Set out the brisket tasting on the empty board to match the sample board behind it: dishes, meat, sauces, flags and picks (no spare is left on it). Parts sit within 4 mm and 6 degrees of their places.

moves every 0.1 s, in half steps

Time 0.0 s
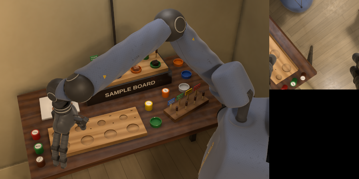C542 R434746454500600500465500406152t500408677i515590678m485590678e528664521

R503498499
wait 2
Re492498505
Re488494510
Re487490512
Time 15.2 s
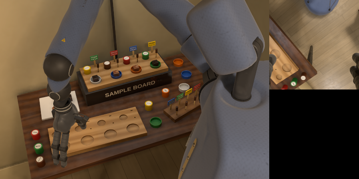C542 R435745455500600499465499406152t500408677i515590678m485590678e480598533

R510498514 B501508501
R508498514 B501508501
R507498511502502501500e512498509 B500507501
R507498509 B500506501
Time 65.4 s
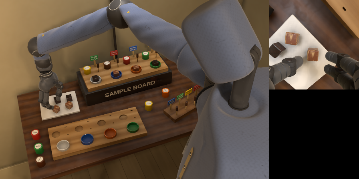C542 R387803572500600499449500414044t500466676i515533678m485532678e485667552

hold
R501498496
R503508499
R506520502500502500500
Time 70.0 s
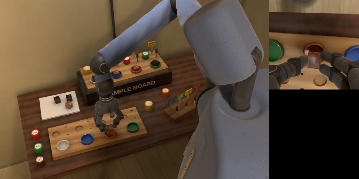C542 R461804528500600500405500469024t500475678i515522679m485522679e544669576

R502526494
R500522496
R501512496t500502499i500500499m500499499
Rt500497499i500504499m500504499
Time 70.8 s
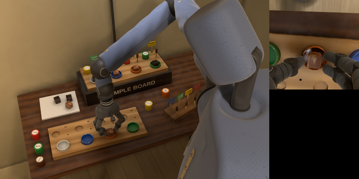C542 R461809527500600500405500468038t500469676i515529678m485530678e543671576

hold
hold
hold
R501482498
R501468498500498500500t500498500i500503500m500502500
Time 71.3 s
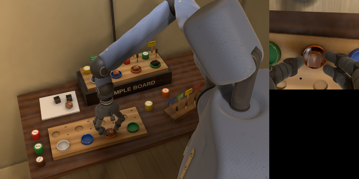C542 R461807528500600500405500468039t500468677i515530678m485530678e543670576

R494464504500492500500
R485466511500484500500t500498500i500502500m500502500e500486500
R469474525500474500500e486486497
R455480534500466500500e477486498
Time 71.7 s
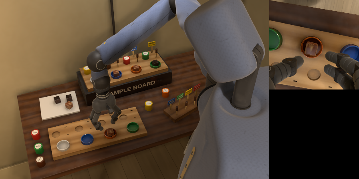C542 R456801532500600500411500454043t500466677i515532678m485532678e543667576

R446486542500462500500
R441486548500460500500
R440486552502460501500
R438494552502462501500
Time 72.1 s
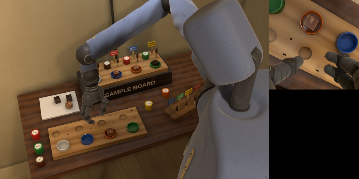C542 R443800542500600499429500430043t500466677i515532678m485532678e536665575

R439494550502462501500e450492490
R439496550502462501500e447490489
R438496552502460501500
R439498550502460501500
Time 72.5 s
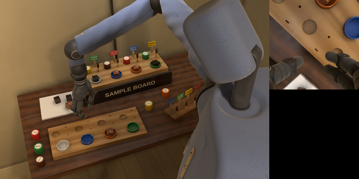C542 R429800554501600499452500412043t500466677i515532678m485532678e525663572

R438496552502462501500
R441498550502462501500
R438498552501460503500e439496479
R439496550501462503500
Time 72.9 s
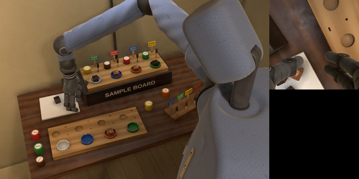C542 R415800565500600499479499402043t500466677i515532678m485532678e514663568

R439494550502462501500
R439498550502460501500
R438500552502462501500
R438500552504462501500
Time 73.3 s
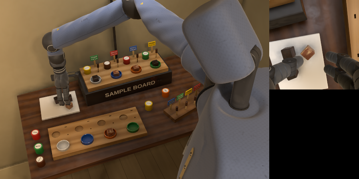C542 R401801577501600499508499400044t500466677i515532678m485532678e499663561

R439498550504460501500
R442500547502460501500e423530454
R451502539501462503500e428536454
R460504532502464501500e435534452
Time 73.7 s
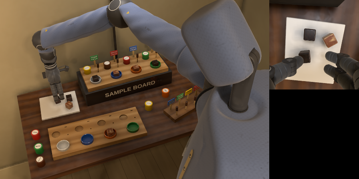C542 R389802587501600499537499407044t500466677i515532678m485532678e485667553

R470500523504470501500e447532459
R482508513502478501500e460542466
R493500508502488501500e475530476
R501502498502496501500e484524485
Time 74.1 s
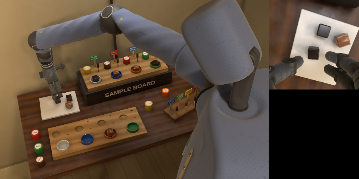C542 R385803590501600500550499413044t500466677i515532678m485532678e478671547

hold
hold
hold
hold
hold
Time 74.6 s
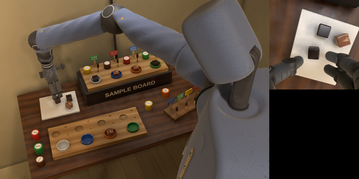C542 R385803590500600500549500413044t500466677i515532678m485532678e478671548

R504496495
hold
hold
hold
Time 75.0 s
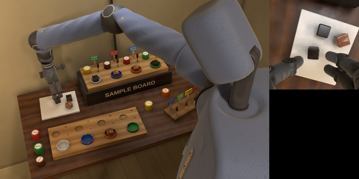C542 R385803589500600500549500413044t500466677i515532678m485532678e479671548

R506508500
R509520505
R507528503
R504530500
